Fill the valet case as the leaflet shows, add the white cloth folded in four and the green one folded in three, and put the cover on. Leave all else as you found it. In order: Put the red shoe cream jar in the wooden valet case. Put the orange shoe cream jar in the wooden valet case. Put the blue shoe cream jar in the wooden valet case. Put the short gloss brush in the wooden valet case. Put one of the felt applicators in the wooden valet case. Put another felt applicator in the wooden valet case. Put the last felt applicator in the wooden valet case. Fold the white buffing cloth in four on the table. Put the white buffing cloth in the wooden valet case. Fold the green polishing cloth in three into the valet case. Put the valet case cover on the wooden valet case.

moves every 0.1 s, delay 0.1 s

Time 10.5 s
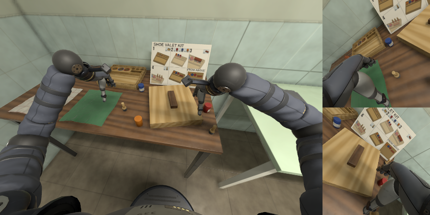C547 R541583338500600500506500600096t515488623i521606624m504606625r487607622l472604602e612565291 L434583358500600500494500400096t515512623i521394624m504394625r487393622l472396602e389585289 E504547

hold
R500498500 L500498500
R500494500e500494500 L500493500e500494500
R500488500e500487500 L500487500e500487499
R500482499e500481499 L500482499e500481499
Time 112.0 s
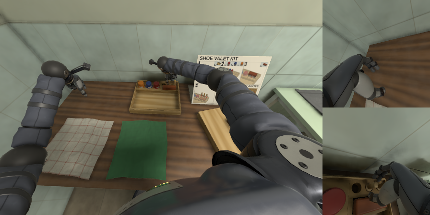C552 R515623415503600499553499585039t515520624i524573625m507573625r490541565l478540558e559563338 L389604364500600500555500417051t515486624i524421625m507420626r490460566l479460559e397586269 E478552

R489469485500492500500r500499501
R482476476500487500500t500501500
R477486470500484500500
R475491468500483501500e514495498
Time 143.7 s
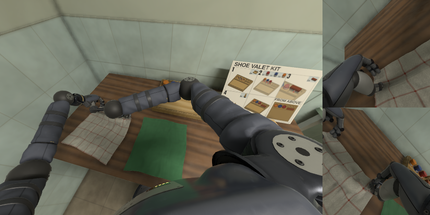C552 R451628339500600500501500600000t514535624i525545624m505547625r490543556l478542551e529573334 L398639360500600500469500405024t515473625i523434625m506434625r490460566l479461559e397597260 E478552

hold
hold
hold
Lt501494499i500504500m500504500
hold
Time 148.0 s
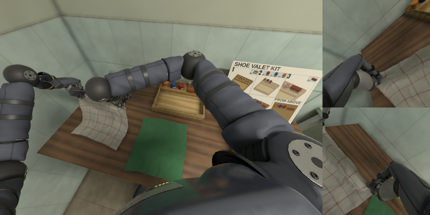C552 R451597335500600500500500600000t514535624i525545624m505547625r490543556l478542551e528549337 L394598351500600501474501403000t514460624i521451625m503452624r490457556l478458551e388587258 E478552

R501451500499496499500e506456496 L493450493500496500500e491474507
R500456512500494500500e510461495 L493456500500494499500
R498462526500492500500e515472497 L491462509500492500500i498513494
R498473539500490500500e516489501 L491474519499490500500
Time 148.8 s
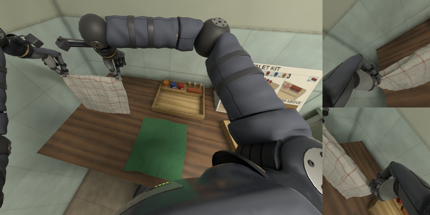C552 R449570361500600499475501597000t514535624i525545624m505547625r490543556l478542551e536529336 L387570361501600500500500400000t513459624i518449626m503452624r490457556l478458551e388565271 E478552

R497499549501490500500 L494498526500490501500
R498500540501492500500 L496499521500492501500
R499501529501494500500 L497499515501495501500
R500501516 L498500508501497501500
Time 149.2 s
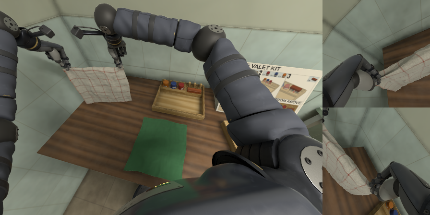C552 R447569378500600499463501593000t515535624i525545624m505547625r490543556l478542551e534532337 L386569371500600500511500401000t513459624i518449626m503452624r490457556l478458551e394559278 E478552

hold
R501502501
L498501499500500500500
hold
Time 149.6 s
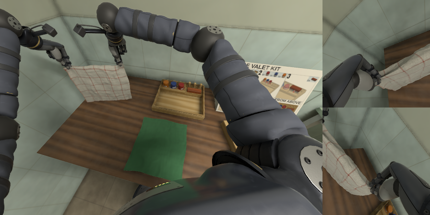C552 R447569380500600500462500593000t515535624i525545624m505547625r490543556l478542551e534532337 L386569372500600500513500401000t513459624i518449626m503452624r490457556l478458551e394559278 E478552

hold
hold
hold
hold
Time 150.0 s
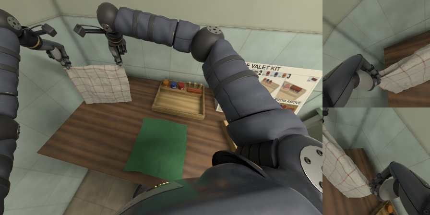C552 R447569380500600500462500593000t515535624i525545624m505547625r490543556l478542551e534532337 L386569372500600500513500401000t513459624i518449626m503452624r490457556l478458551e394559278 E478552

hold
hold
hold
hold
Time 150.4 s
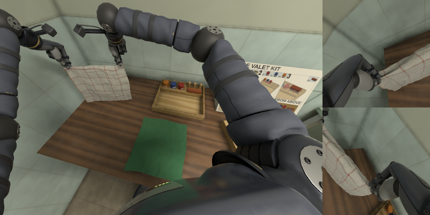C552 R447569380500600500462500593000t515535624i525545624m505547625r490543556l478542551e534532337 L386569372500600500513500401000t513459624i518449626m503452624r490457556l478458551e394559278 E478552

hold
hold
hold
hold
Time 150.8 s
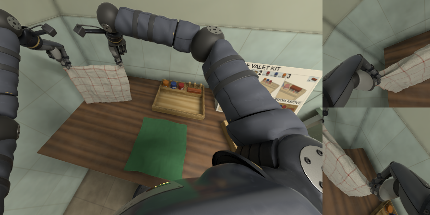C552 R447569380500600500462500593000t515535624i525545624m505547625r490543556l478542551e534532337 L386569372500600500513500401000t513459624i518449626m503452624r490457556l478458551e394559278 E478552

hold
hold
hold
hold
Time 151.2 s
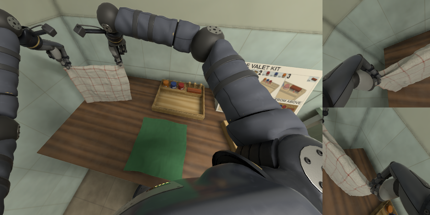C552 R447569380500600500462500593000t515535624i525545624m505547625r490543556l478542551e534532337 L386569372500600500513500401000t513459624i518449626m503452624r490457556l478458551e394559278 E478552

hold
hold
hold
hold
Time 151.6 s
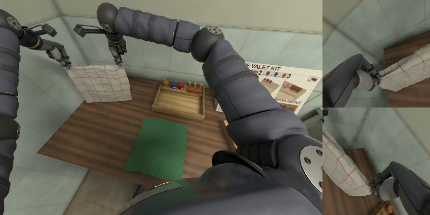C552 R447569380500600500462500593000t515535624i525545624m505547625r490543556l478542551e534532337 L386569372500600500513500401000t513459624i518449626m503452624r490457556l478458551e394559278 E478552

hold
hold
hold
R503507491 L500506490
R504512480e510501502 L501511478
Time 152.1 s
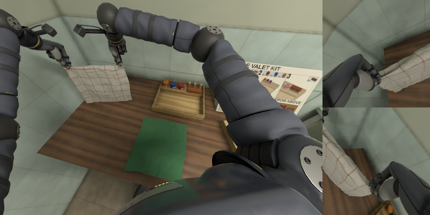C552 R447569379500600500462500593000t515535624i525545624m505547625r490543556l478542551e534532337 L386569371500600500513500401000t513459624i518449626m503452624r490457556l478458551e394559278 E478552

R505515471 L502514470
R506516467 L502516466
R506518466 L503517465
R506518467 L503517465
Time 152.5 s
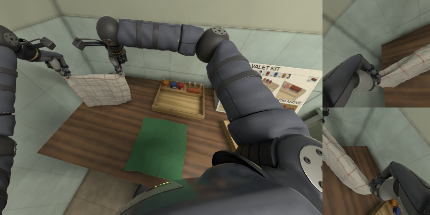C552 R449576365500600500462500593000t515535624i525545624m505547625r490543556l478542551e540534338 L388576357500600500513500401000t513459624i518449626m503452624r490457556l478458551e387572267 E478552

R506518467e505503501 L503517465
R506518467 L503518465
R506522469 L503522468
R505527473 L503526472
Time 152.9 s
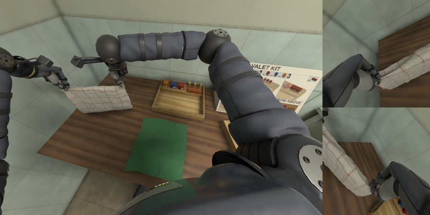C552 R450583351500600500462500593000t515535624i525546624m505547625r490543556l478542551e541535339 L390584343500600501513501401000t513459624i518449626m503452624r490457556l478458551e382581254 E478552

R505531477 L502530475
R505533479 L502532477
R504534479e496516501 L502532478
R504533478e497514501 L502532478
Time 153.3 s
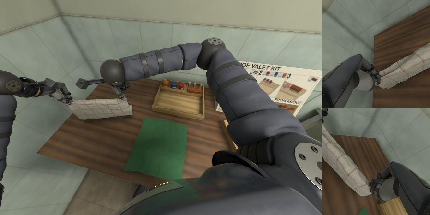C552 R452596341500600500463500593000t515535624i525546624m505547625r490543556l478542551e540542339 L391597333500600500513500401000t513459624i518449626m503452624r490457556l478458551e380590241 E478552

R504533478e497516501 L501532478
R504533480e495518500 L501532479e500507481
R503532489e497518500 L501531489e500509478
R501531502e500517500 L499530501
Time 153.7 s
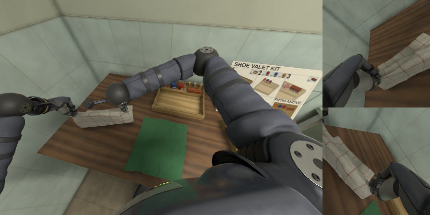C552 R453609334500600500462500593000t515535624i525546624m505547625r490543556l478542551e537548339 L392610326500600500513500401000t513459624i518449626m503452624r490457556l478458551e380595231 E478552

R499527517 L497525516
R498524527 L496522527
R498522532 L495520532
R498521533 L495520532
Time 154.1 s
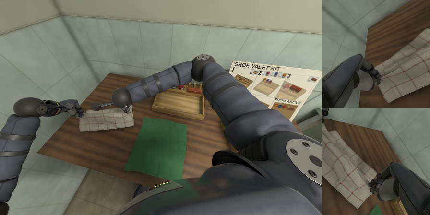C552 R451619343500600500462500593000t515535624i525546624m505547625r490543556l478542551e538554339 L390620336501600500513499401000t513459624i518449626m503452624r490457556l478458551e384597237 E478552

R498521533e503508500 L495520531
R498521532 L495520531
R498520532 L495519531
R498520530 L495518529
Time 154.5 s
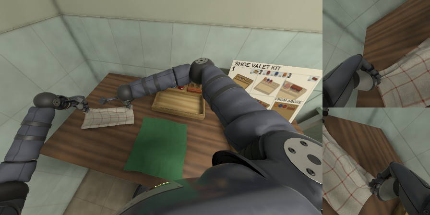C552 R450626357500600500462500593000t515535624i525546624m505547625r490543556l478542551e538557339 L389627350501600499513499401000t513459624i518449626m503452624r490457556l478458551e389597248 E478552

R499519523 L496517523
R500518516 L497516515
R501518508 L498517507
R502518502e498507498 L499517501
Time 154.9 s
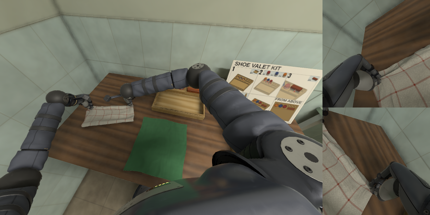C552 R449634365500600500462500593000t515535624i525546624m505547625r490543556l478542551e536561338 L388634357501600500513499401000t513459624i518449626m503452624r490457556l478458551e393597254 E478552

R502513499 L499511499
hold
hold
hold
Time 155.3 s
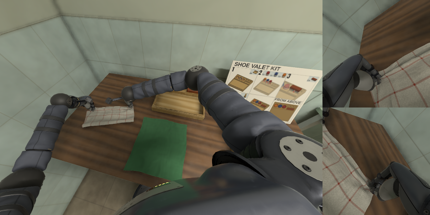C552 R448637365500600500462500593000t515536624i525546624m505547625r490543556l478542551e535562338 L388637357500600500513500401000t513459624i518449626m503452624r490457556l478458551e394598254 E478552

R500500500500500500500 L500500500500500500500
hold
hold
hold
hold
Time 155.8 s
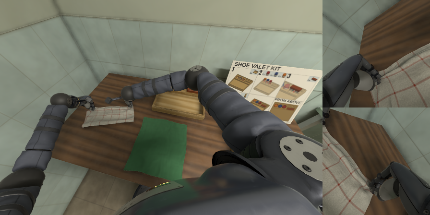C552 R448636365499600500462500593000t515536624i525545624m505547625r490543556l478542551e535562337 L388637357501600500513500401000t513459624i518449626m503452624r490457556l478458551e394598254 E478552

R500500500 L500500500
hold
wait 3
Rt503524490i495493496m499489493r499500501 Lt504477490i502513495m502508495r500501500
Rt501511496i498502500m501502498r499500503l500500502 Lt503492496i504503498m503497499r500500503l500500502
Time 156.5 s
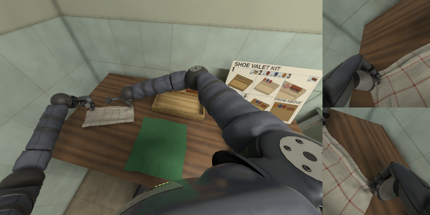C552 R448636365500600500463500593000t515536624i525546624m506547625r490543556l478542551e535562337 L388637357501600500513500401000t514459624i519449626m503452624r490457556l478458551e394598254 E478552

Rt500494500i500517502m501517500r500498508l501498507 Lt501510500i504486501m501483501r500504506l501503505
Rt499486501i500521502m500522500r500498506l501498505 Lt499519500i501480499m501479500r500502509l501502507
Rt499482501i500522499m499521500r500499503l500499503 Lt499521501i500481499m500481501
Rt500490501i499511499m499510500r500500502l500500502 Lt499512500i500491499m501491500r500500504l500500503
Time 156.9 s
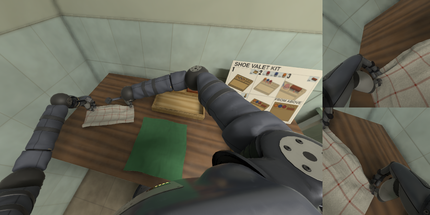C552 R448636365500600500462500593022t515528624i524565626m507566625r490541562l479540557e535562337 L388637357500600500513500401023t515471624i524434626m506433625r490460564l479461557e394598254 E478552

Ri500504499m500502500r500500502 Lt500503500m500498500l500500502
Rr500500502
R501495500m500499500r500500502l500500501 L500495499
R503487500 L499485498
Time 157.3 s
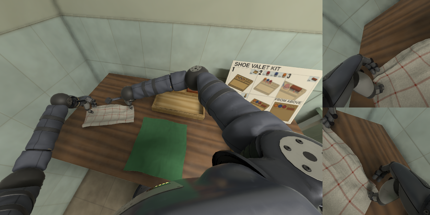C552 R448636365500600500462500593035t515522625i524572625m507571625r490541565l478540558e535562338 L388637357500600500513500401035t515478624i524428625m506428625r490460566l479461560e394598254 E478552

R503480500500497500500 L503476497500503501500
R501478499500491500500l501500501 L514473495500509501500
R498481500500486500500 L524478493500514500500
R498489500500483500500r500499500 L528488491500517500500
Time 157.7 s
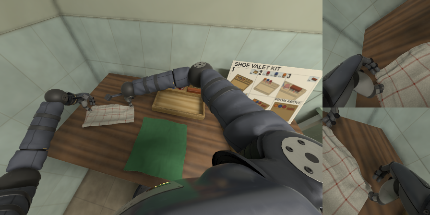C552 R449629365500600500457500590035t515522625i524572625m506571625r490541566l478539559e538559339 L390629356500600500507500400034t515478624i524428625m506428625r490460566l479461560e392596254 E478552

R498494500500482500500e509491502 L529496491500519500500
R498496500500481500500 L530499491500519499500
R498496500500481500500 L531498491499519499500
R498497500499481500500 L531498491499519500500
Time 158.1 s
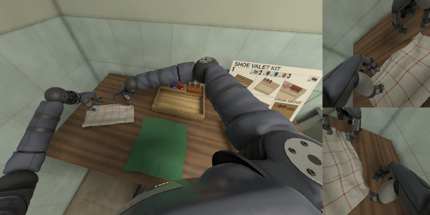C552 R448625365500600500431500573035t515522625i524572625m506571625r490540566l479539560e543555340 L405625352500600500476500403034t515478624i524428625m506428625r490460566l479461560e391597252 E478552

R498497501499481500500 L531498491500519500500
R498498500500481500500 L530499491500519499500
R498498500500481500500 L530498491500519499500
R498498500500481500500 L530497491500519500500
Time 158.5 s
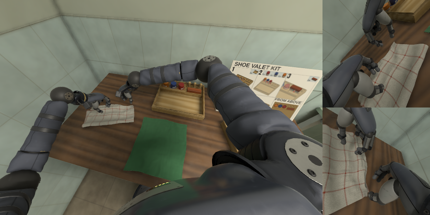C552 R447624365501600500414501550035t515522625i524572625m506571625r490540566l479539560e544554340 L418624348500600500449500414034t515478624i524428625m506428625r490460566l479461560e392598253 E478552

R498498500500481501500 L531497491500519500500
R498498499500481501500 L531498491500519500500
R498498500500481500500 L530498491500519500500
R498499499500481500500 L530498491499519499500
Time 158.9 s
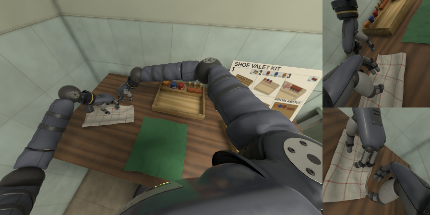C552 R446623365500600499403500524035t515522625i524572625m506571625r490540566l479539560e544558339 L432623344499600501426500432034t515478624i524428625m506428625r490460566l479461560e395598256 E478552

R498500499500481500500 L529498491499518499500
R498501500500482500500e490508498 L528498492500517500500
R498502500500484500500 L525500493500515500500
R499504499501488500500 L517505495500511500500
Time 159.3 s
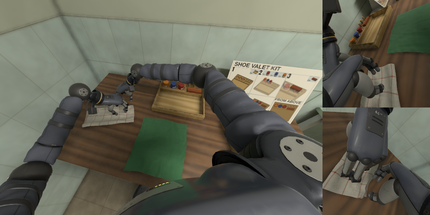C552 R445623365500600499400500497035t515522625i524572625m506571625r490540566l479539560e540562338 L444622340500600500411500455034t515478624i524428625m506428625r490460566l479461560e399597261 E478552

R500505500501493500500 L510507497500506500500
R500502500500497500500 L504504498
hold
hold
